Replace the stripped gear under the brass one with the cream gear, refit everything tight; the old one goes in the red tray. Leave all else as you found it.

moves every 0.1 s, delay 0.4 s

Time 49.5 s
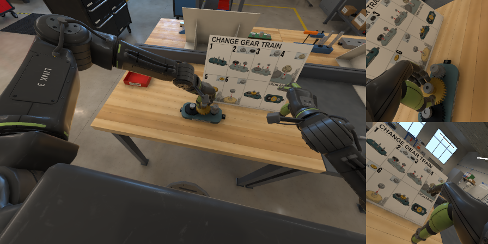C558 R589598329513587548523450584096t515488623i523606624m506606625r490540566l479539560e623593228 L525623348499600500413499452033t515477624i521429625m504430625r488428622l472427610e436542324 E512558

L498500499500530500500e500546498
L499500499501533500500e510543497
L499500499501542500500
L499499499500545500500t500493500i500508500m500508500r500506500l500508500
L500498499500532499500t500498500i500501500m501500500l500506500
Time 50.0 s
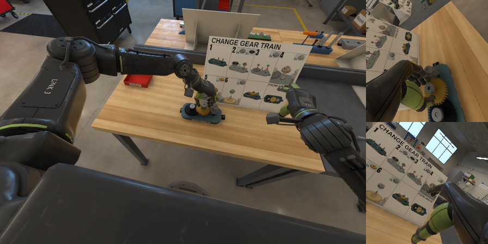C558 R589599329513587548523450584096t515488623i523606624m506606625r490540566l479539560e623593228 L525623348499600500400499492033t515477624i521429625m504430625r488428622l472427610e434552324 E512558

L500499499500516500500t500493499i500503500m500501500r500507500l500505499
L498499499500506500500t501488497i500505498m500503499r500506500l500504499
Lt501486497i500508498m500505499l500503500
hold
hold
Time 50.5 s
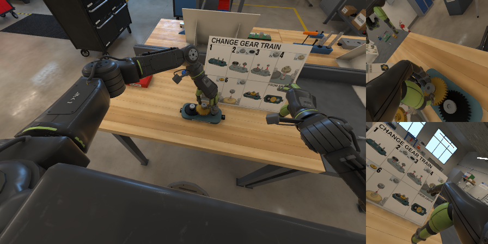C558 R589599329513587548523450584096t515488623i523606624m506606625r490540566l479539560e623593227 L525624348500600500417501556025t515474624i521434625m504434625r488433622l472433610e445566323 E512558

L499499499501479501500t502489497i500508498m500502499r500501500l500501500
L499499499501459501500l500502500
L499498498500455499500t502488497m500502500e463487498
L499499499500460499500
L500499499500464500500t503488497
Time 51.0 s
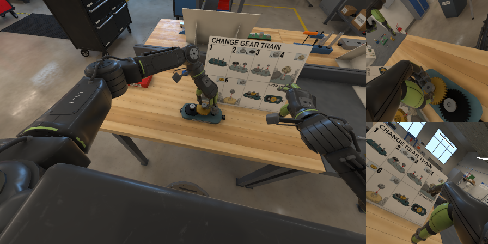C558 R589599329513587548523450584096t515488623i523606624m506606625r490540566l479539560e623593227 L525624348501600499420501560019t515470624i521434625m504436624r488439622l472436609e447566323 E512558

L500499499500466500500i499508498
L500499498499466499500e493495499
L500499498499466499500
L500499499500464500500
L500499499500461500500
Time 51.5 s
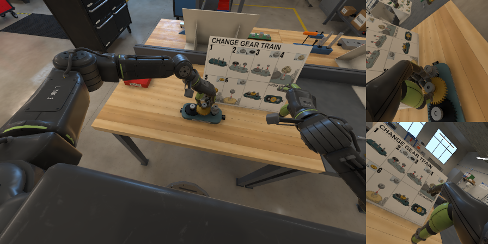C558 R589599329513587548523450584096t515488623i523606624m506606625r490540566l479539560e624593228 L525624348499600500401499486019t514470624i522435625m504437625r488439622l472438609e432559323 E512558

L500499499500457500500
L500499500500452500500
L500499500500448500500t505488496
L500499500500447500500e545513501
L500499500500446501500
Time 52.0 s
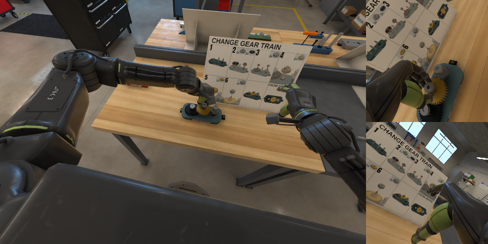C558 R589599329513587548523450584096t515488623i523606624m506606625r490540566l479539560e623593228 L525624348500600499431500428019t514470624i521435625m504437625r488439622l472438609e432559323 E512558

L500499500500446501500e551512495
L500500500499445501500e551507493
L499500499499445501500e550493493
L499499499499446501500e547490491
L499499499499446501500e544493488
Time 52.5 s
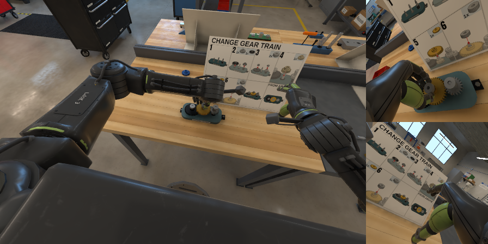C558 R589599329513587548523450584096t515488623i523606624m506606625r490540566l479539560e623593228 L525624348501600500518500402019t515470624i521436625m504437625r488439622l472438609e450567324 E512558

L498499499499450501500t503491498i499504499e539491488
L498499499499466501500t501498500i500501500m500501500
L498499498499487500500t500502500i500499500m500499500r500499500l500499500e512494497
L498499498499517500500t500504500i500497500m500497500r500496500l500496500
L499499498499541500500t500504500i500496500m500496500r500495500l500495500
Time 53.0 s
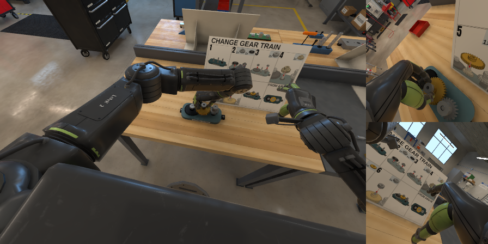C558 R589599329513587548523450584096t515488623i523606624m506606625r490540566l479539560e623593228 L525624349501600501588500453019t515470623i521436625m504436625r488439622l472438609e474566320 E512558

L498499498500551500500e467486513
L498498498500553500500t500503500m500497500r500492500l500491500
L499498499500553500500i500499500m500498500l500493500e461481511
L499500499500553500500t500502501i500499500m500498500
L499499499500552500500
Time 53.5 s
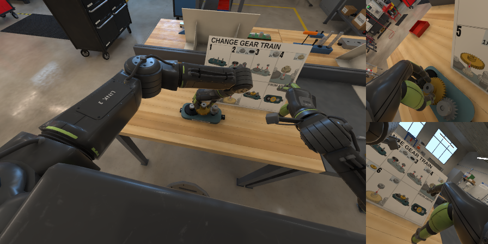C558 R589599329513587548523450584096t515488623i523606624m506606625r490540566l479539560e623593228 L525624348500600500583500445027t515474624i521432625m504432625r488435622l472434609e475561320 E512558

L499497499500552500500e457488503
L498498499500553500500
Re500501500 L498498500500552499500e461488498
L498500500499548499500
L499499500499544500500e482482497
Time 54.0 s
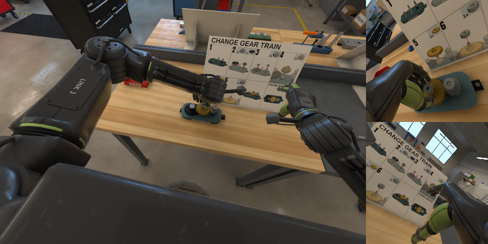C558 R589599329513587548523450584096t515488623i523606624m506606625r490540566l479539560e623593228 L525624348500600500499500400032t515477624i521430625m504429625r488428622l472427609e453553325 E512558

L499498500500538499500
L500497501500530499500e500485499
L499498501500525499500
L500498501500524499500
L499500501500525500500e495525501
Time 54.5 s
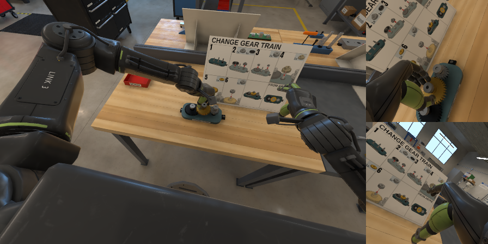C558 R589599329513587548523450584096t515488623i523606624m506606625r490540566l479539560e623593228 L525624348499600499426499433032t515477625i521430625m504429625r488428622l472427609e437545324 E512558

L499499500500528500500e493541500
L497499499500530500500e495545498
L498499499500532499500e506542498
L499499500501538500500e520540498
L500499499501546500500t500495500i500503500m500504500r500505500l500503500
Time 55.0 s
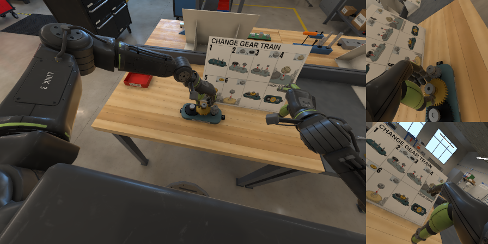C558 R589600329513587548523450584096t515488623i523606624m506606625r490540566l479539560e623593227 L525624348499600500402499482032t515477625i521430625m504429625r488428622l472427609e435546324 E512558

L499500498500538500500t500494500i500510500m500510500r500506500l500510500
L500499499500522499500t500494500m500505500r500506500l500505500
L499499499500509500500t500495500i500505500m500505500r500506499l501506500
Lt500496499i499500500m500500499r500507500l501505500
Lt501491497i499503498m500501499
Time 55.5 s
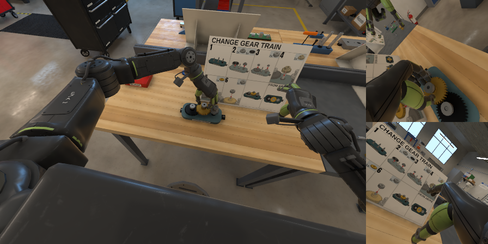C558 R589599329513587548523450584096t515488623i523606624m506606625r490540566l479539560e623593227 L525623348500600500410500543031t515476625i521430625m504430625r488429622l472427609e441566323 E512558

Lt501487496i499506498m500502499r500503500
L499499499501498500500t501491497i500506498
L499499499501483500500t501491498r500501500l500501500
L499499500500463500500
L499498500500456500500e466487499
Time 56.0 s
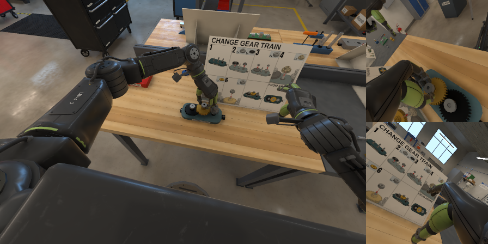C558 R589599329513587548523450584096t515488623i523606624m506606625r490540566l479539560e623593227 L525623348500600499420501560020t515471624i521435625m504437625r488440622l473438610e447567323 E512558

L499498500500460500500e475479500
L499499500500463499500t501489497i499508498
L500499499500466499500t501488497m501502499e491478501
L500498499500468500500t502487496i499509498
L499498499500468500500
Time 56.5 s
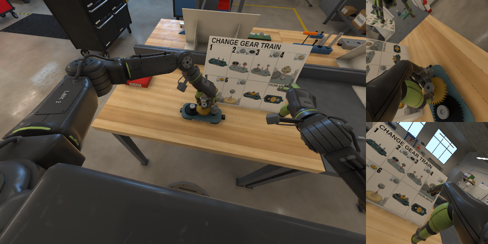C558 R589599329513587548523450584096t515488623i523606624m506606625r490540566l479539560e623593228 L525623348499600500402499522019t515470624i521435625m504438625r488441622l473439609e436564323 E512558

L499499499500467499500e503494501
L500499499500464499500m500503499
L500498499500461500500
L500498500500456500500
L500499500500451500500e530512503
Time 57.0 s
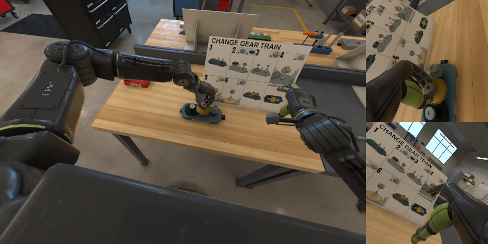C558 R589600329513587548523450584096t515488623i523606624m506606625r490540566l479539560e623593227 L525624348499600500411499454019t514470624i521435626m504437625r488441622l473440609e431554323 E512558

L500499500500447500500
L500499500500447500500e546511500
L500499499500446500500
L500499499499446501500e549512494
L499499499499446501500e549506492
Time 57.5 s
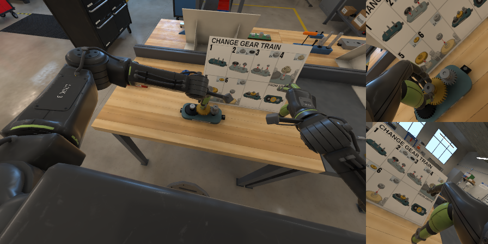C558 R589599329513587548523450584096t515488623i523606624m506606625r490540566l479539560e623593228 L525624348500600500470500405019t514470624i521436626m504438625r488441622l473440609e440558324 E512558

L499499499499446501500e548494491
L499499499499446500500e545495489
L499499499499446500500t504487497m500502500
L499499499499458500500t502494499i500504499m500501500e531505487
L499499498499475500500t500501500i500499500m500500499
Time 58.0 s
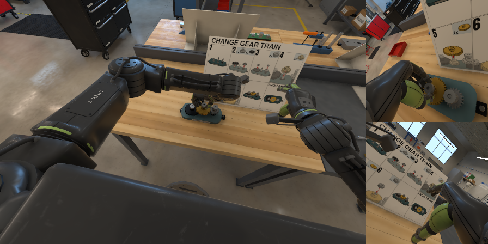C558 R589600329513587548523450584096t515488623i523606624m506606625r490540566l479539560e623593228 L525623348501600500563500423019t513470624i521436626m504438625r488441622l473440609e463564323 E512558

L499500499500503500500t500503500i500498500m500498500r500497500l500497500e502494501
L499500499499531500500t500505500i500496500m500496500r500495500l500495500e483489509
L499499498499548500500t501506500i500494500m500494500r500489500l499488500
L498498498500553500500i500495500m500494500r500490500l500490500
L498499499500553500500t502502500i500498500m500497500e462482512
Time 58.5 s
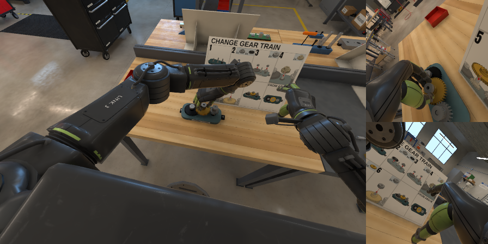C558 R589600329513587548523450584096t515488623i523606624m506606625r490540566l479539560e623593228 L525623349500600501598500481020t513471624i521435626m504436625r488441622l473440609e480564318 E512558

L499499499500553500500
L499499498500553500500
L499498498500552500500e456486505
Re499500500 L498498499500552499500
L498499500500553499500
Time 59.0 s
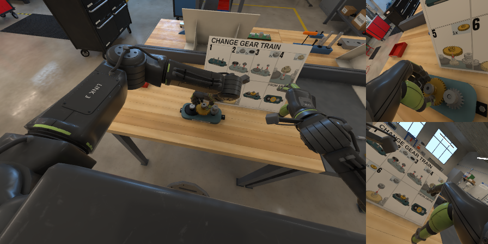C558 R589599329513587548523450584096t515488623i523606624m506606625r490540566l479539560e623593228 L525623348500600500547500412033t514477624i521429626m504429625r487429622l473427610e465556324 E512558

L499498501500550499500
L498500500500546500500e477488497
L499498500500541499500e490480498
L500498500499534499500
L500498501500527499500
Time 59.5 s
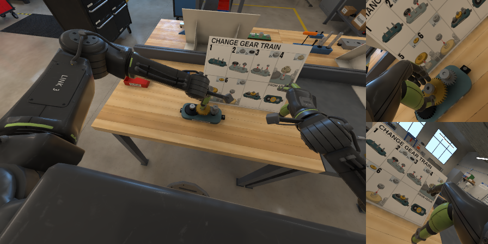C558 R589599329513587548523450584096t515488623i523606624m506606625r490540566l479539560e623593228 L525624348499600500452500412033t515477624i521429626m504429625r487429622l473427610e442549325 E512558

L499499501500524499500
L499498501500524500500e496513500
L499498501500527500500e491535500
L498500499500529500500e492547499
L498499500500530499500e501546498
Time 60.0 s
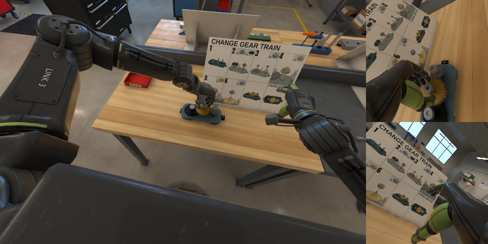C558 R589600329513587548523450584096t515488623i523606624m506606625r490540566l479539560e623594227 L525625348500600500410499456033t515477624i521429626m504429625r487429622l473427610e436542324 E512558

L499499500500534500500e512541497
L499500500501543500500e529533499
L499500498500544500500t500491500i500506500m500509500r500506500l500509500
L500499498500530499500t500489500m500510500l500510500
L499499499501515500500t500496500i500507500m500505500r500506500l500505500
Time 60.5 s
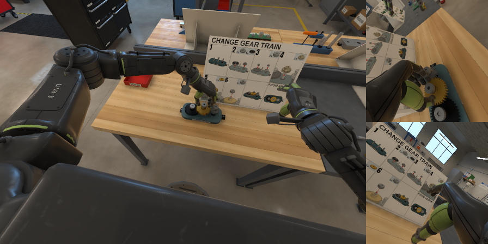C558 R589599329513587548523450584096t515488623i523606624m506606625r490540566l479539560e623594228 L525623348500600499401500511033t515477624i521429626m504429625r487429622l473427610e434558323 E512558

L498499499m500501500r500507500l500504500
Lt501495499i499504499r500507500l500504500
L499499499500500500500t501489497i499506498m501502499
Lt501491498i500504498
Li500505498m500502499
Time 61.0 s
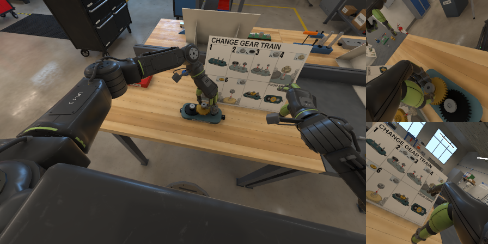C558 R589599329513587548523450584096t515488623i523606624m506606625r490540566l479539560e623593227 L525623348500600500420501560021t515472625i521434626m504437625r487435622l472435610e446567323 E512558

L499498499500492500500t501491497
L499498500501473500500t501491498
L499498500501458500500e464490499
L498498499500457500500i499506499e468481499
L499498499500462499500t502490497i499507498
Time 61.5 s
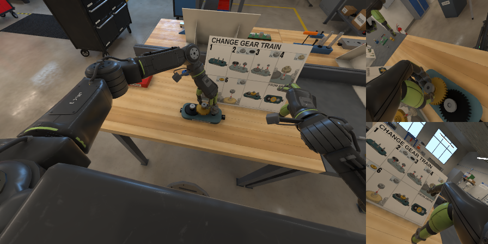C558 R589599329513587548523450584096t515488623i523606624m506606625r490540566l479539560e623593227 L525623348500600499419500559020t515471624i521435625m504437625r488442622l472439610e447567323 E512558

L500499499500465499500t502489497i499508498m500502499
L500498499500466499500t502488496i500509497m500503499e493477501
L500498498499467500500i500508498
L500499498499468500500
L500499498500466500500t503488497
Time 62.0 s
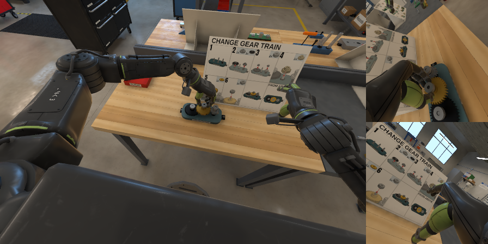C558 R589599329513587548523450584096t515488623i523606624m506606625r490540566l479539560e623593227 L525624348499600500400500495019t514470624i521435625m504438625r488442622l472439610e433561323 E512558

L500498499500463499500e511505502
L500498499500459499500
L500498499500453500500
L501499499500449500500
L501499499500446500500t504487497e545512501
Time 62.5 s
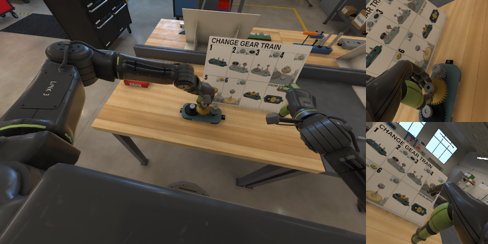C558 R589599329513587548523450584096t515488623i523606624m506606625r490540566l479539560e623593227 L525624348499600500417499444018t513470624i522435625m503438625r488442622l472439610e432554323 E512558

L500499500499446501500
L500499500499446501500e549510496
L500499499500446501500t506486496m501501499
L500499499500446501500e549502491
L500499499499446501500e547494489
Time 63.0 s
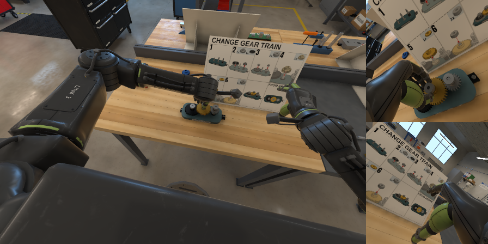C558 R589599329513587548523450584096t515488623i523606624m506606625r490540566l479539560e623594228 L525624348501600500499500400019t513471624i522436625m503438625r488442622l472440610e446560325 E512558

L499499500499445501500e545497487
L499499499499450500500t503491498i499505499
L498499498499466500500t500498500i500501500m500501500e524502490
L498499498499487500500t499502500i500499500m500500499r500499500l500499500
L499499499499517500500t499504500i500497500m500498500r500496500l500496500
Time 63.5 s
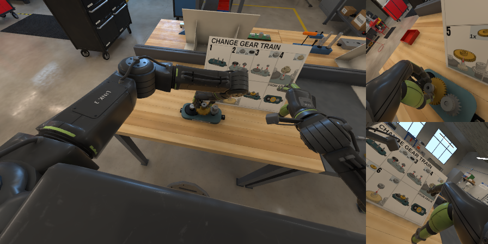C558 R589599329513587548523450584096t515488623i523606624m506606625r490540566l479539560e623593228 L525623349501600501577500436019t514470624i522436625m504437625r488442622l472439610e470563322 E512558

L499499498499541500500t500506500i500495500m500495500r500493500l500493500e475489511
L498499498500551500500i500495499m500494500r500489500l500490500
L498499498500553500500t501504500i500497500r500491500l500491500
L498499498500553500500m500498500e462483511
L499498499500553500500t501501500
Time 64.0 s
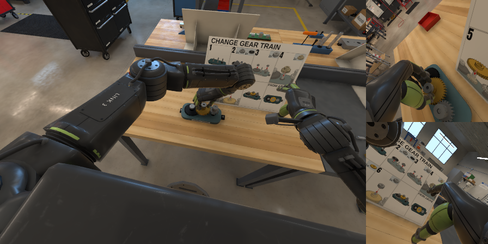C558 R589600329513587548523450584096t515488623i523606624m506606625r490540566l479539560e622594228 L525623349500600500592500462024t514473624i522433626m504434625r488439622l472437610e478562319 E512558

L499499499500553500500
L499498499500553500500e457488503
L498499499500553500500
Re501500500 L498498500500551499500e461489498
L498499500500547499500
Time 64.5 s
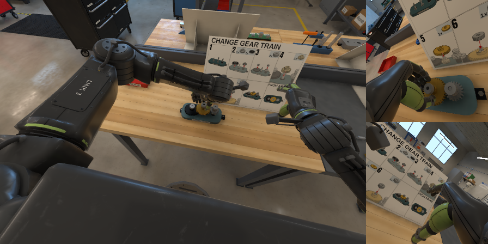C558 R589599329513587548523450584096t515488623i523606624m506606625r490540566l479539560e623593228 L525623348500600500519500402034t515477624i522429626m504429625r487429622l472427610e458554325 E512558

L499499500500544499500e482483497
L499499500499538499500
L499498501499530499500
L499498501500526499500
L500498501501524500500
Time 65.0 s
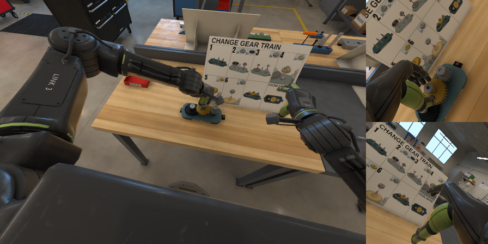C558 R589600329513587548523450584096t515488623i523606624m506606625r490540566l479539560e623593227 L525623348499600500438499422034t515478624i522429626m504429625r487429622l472427610e438548324 E512558

L499499501501525500500e496522501
L499499500500528500500e493540500
L498499500500530500500e498547499
L498499499500531499500e506543498
L498500499500538500500e520539498
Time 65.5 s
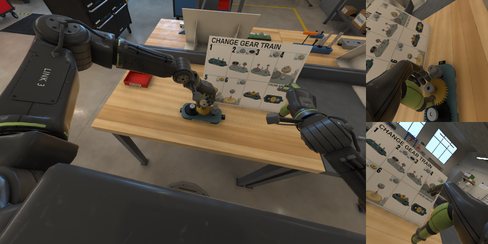C558 R589599329513587548523450584096t515488623i523606624m506606625r490540566l479539560e623593228 L525623348499600500405499468034t515478624i522429626m504429625r487429622l472427610e436542324 E512558

L499500499500546500500t500497500i499505499m500503500r500504500l500503500
L500500498500538499500t500489500i499506499m500511500r500506500l500510500
L500498498500522499500i500506500r500506500
L499499499501509500500t500496500m500505500r500506500
Lt500499499i500499500r500506500l500503499
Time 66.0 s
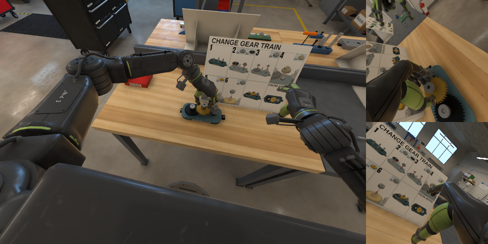C558 R589599329513587548523450584096t515488623i523606624m506606625r490540566l479539560e623593227 L525623348500600500403500525034t515478624i522429626m504429625r487429622l472427610e437563323 E512558

Lt500494498i500502499m500501499l500502500
L499499499500500501500t501488497i499504499m500503499
Lt501485496i500507498m500504498l500501500
hold
L499498499500499500500i500507498m501505498r500501500l500501500
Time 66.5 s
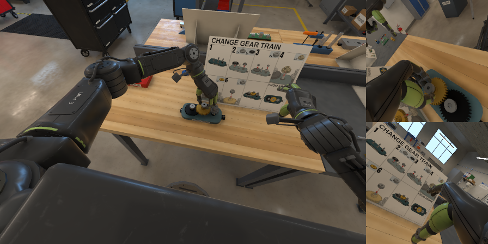C558 R589599329513587548523450584096t515488623i523606624m506606625r490540566l479539560e623593227 L525623348501600500420501560021t515472624i521434625m504437625r487439622l472438609e447567323 E512558

L499498499500483500500t501488497i499506499m501504499
L499499499501463500500t501489497i499505499
L499498499501456499500t500490498i499504499m500503500e464487499
L499498499500460499500t500489497i500505498m500503499
L499499500500464500500t501488496i500506498e483478500
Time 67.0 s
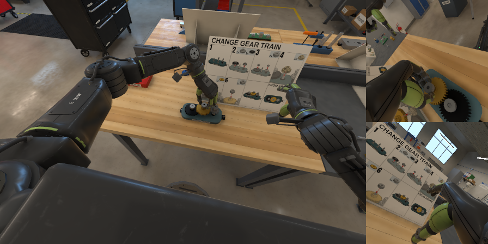C558 R589599329513587548523450584096t515488623i523606624m506606625r490540566l479539560e623593227 L525623348500600499418500557018t515470624i521435625m504438625r488441622l472439609e447566323 E512558

L500499500500466500500t501487496i500507498m500505498
L500498499500467499500e496478501
L500498499499468499500t501486496
L500499499499467500500t502486496
L500499499500464500500
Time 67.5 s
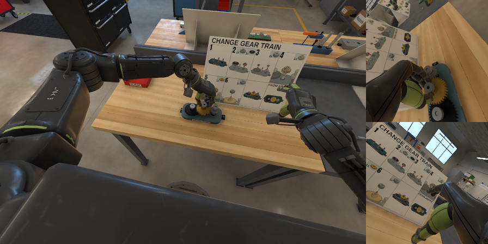C558 R589599329513587548523450584096t515488623i523606624m506606625r490540566l479539560e623593228 L525623348499600500401499489018t515470624i522435625m504438625r488441622l472439610e432560323 E512558

L500498499500461500500e512508502
L500498499500456500500
L500499500500451500500e531511503
L500499500500447500500
L500499500500446500500e546509501
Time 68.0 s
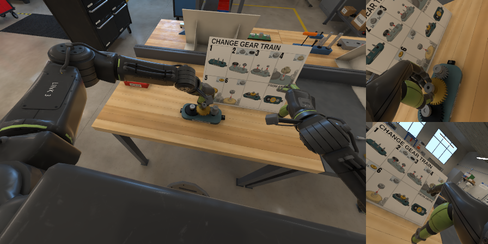C558 R589600329513587548523450584096t515488623i523606624m506606625r490540566l479539560e623593227 L525624348500600499426499433018t514470624i522435625m504438625r488441622l472439610e432555323 E512558

L500499500500446501500
L500499500500446501500
L499499499499446501500e548509491
L499499499499446501500t505486496e548493491
L499499499499446501500e547493489
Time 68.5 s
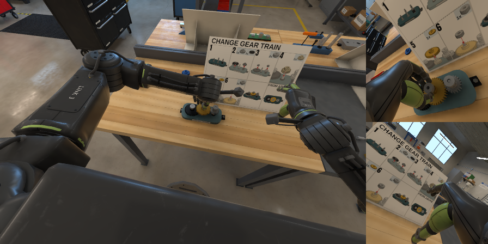C558 R589600329513587548523450584096t515488623i523606624m506606625r490540566l479539560e623593228 L525623348501600499499499400018t514470624i522436625m504438625r488441622l472439610e449560325 E512558

L499499499499446501500
L499495499499460500500e530502489
L498490499499481500500e514491496
L498485499e504487500
L498485498e502487501
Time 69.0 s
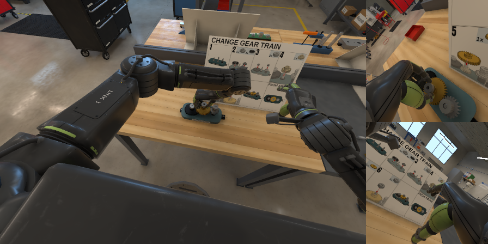C558 R589599329513587548523450584096t515488623i523606624m506606625r490540566l479539560e623593228 L525623349500600500588500453018t513470624i522436625m503438625r488441622l472439610e472562321 E512558

L498488497e501490501
Lt500492498i499506498m501504498
hold
L499499499
Li499506499m500503499
